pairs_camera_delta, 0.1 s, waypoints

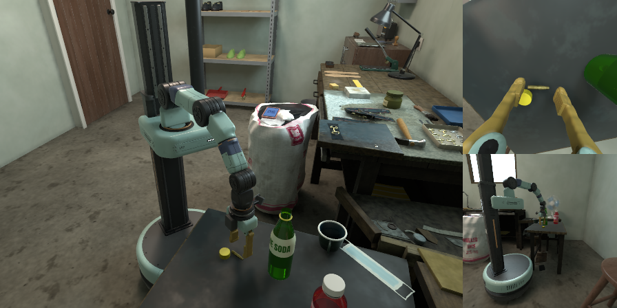R 27 262 817, 0 87 49, 55 41 -73, 53. Camera 1167, 0 -87 -49

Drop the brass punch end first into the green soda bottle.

position x=+0 y=+19 z=+11 rotation rx=+0.0 ry=-10.6 rz=-6.4
